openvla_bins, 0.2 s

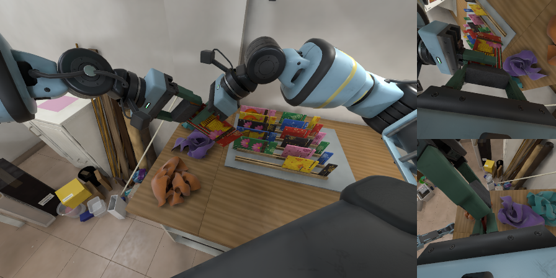R -31 -55 424, -66 47 58, 7 -73 68, 3. L -56 -76 402, 70 13 70, -67 46 58, 74. Base. Camera 507, 0 -68 -73

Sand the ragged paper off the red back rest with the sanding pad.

128 128 128 128 128 128 0 119 134 136 128 128 128 149 128 128 128
